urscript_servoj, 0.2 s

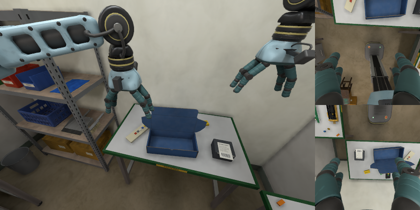R joints 141 26 -130 63 134 -102 -65, 521 -230 592, 0 0 -100, 0 100 0, 112, tips 19 -66 131, 19 66 131, -19 66 131, -19 -66 131. L joints 135 42 -107 102 -55 98 -32, 413 160 534, 0 0 -100, 0 -100 0, 112, tips 19 66 131, 19 -66 131, -19 -66 131, -19 66 131. Torso joints 856. Base. Head 11 37. Camera 138 16 771, 79 15 -60, 19 -98 0
servoj([2.4659, 0.4524, -2.2613, 1.0946, 2.3461, -1.7745, -1.1331]) # right
rq_move(0) # right
set_thumb([0.019, -0.066, 0.131]) # right
set_index([0.019, 0.066, 0.131]) # right
set_middle([-0.019, 0.066, 0.131]) # right
set_ring([-0.019, -0.066, 0.131]) # right
servoj([2.3621, 0.7348, -1.8609, 1.7823, -0.9573, 1.7117, -0.5658]) # left
rq_move(0) # left
set_thumb([0.019, 0.066, 0.131]) # left
set_index([0.019, -0.066, 0.131]) # left
set_middle([-0.019, -0.066, 0.131]) # left
set_ring([-0.019, 0.066, 0.131]) # left
set_torso([0.856])
set_base([0.000, 0.000, 0.0000])
set_head([0.1925, 0.6403])

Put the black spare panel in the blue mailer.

servoj([2.4626, 0.4489, -2.2606, 1.0866, 2.3462, -1.7765, -1.1358]) # right
servoj([2.3617, 0.7333, -1.8608, 1.7797, -0.9569, 1.7123, -0.5667]) # left
set_base([0.032, -0.002, 0.0059])
